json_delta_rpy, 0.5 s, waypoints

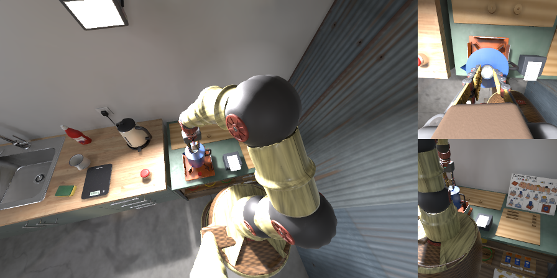R 422 232 1144, 0 0 -100, 19 -98 0, 30. Base. Camera 44 188 1899, 50 -6 -87, -11 -99 0

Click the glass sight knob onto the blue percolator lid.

{"arm": {"position": {"x": -1.3, "y": -2.9, "z": -0.4}, "rotation": {"roll": 0.0, "pitch": 0.1, "yaw": -0.1}, "grip": 0.32}, "base": {"forward": 0.3, "left": 0.8, "turn_left": 0.0}}
